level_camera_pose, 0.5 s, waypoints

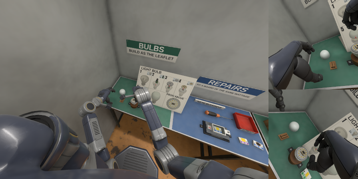R 9 564 383, -1 100 9, -14 -9 99, 16, tips 16 25 103, 17 69 105, 6 44 73, -10 41 65, -22 39 59. L -167 569 384, 25 91 34, -10 38 -92, 76, tips 15 -2 124, 24 -93 125, 6 -93 125, -10 -40 66, -21 -39 60. Base. Camera 704, 0 78 63, 100 0 0
R502641346499600509486491599016t500500500i500500500m500500500r500500500l500500500 L458642346525591534490538408076t500500500i500500500m500500500r500500500l500500500 B500500500

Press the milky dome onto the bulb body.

R521638323498596528490472595020t500499501i499502501m500500501r500499501 L460643359532591528523522405077t500501500
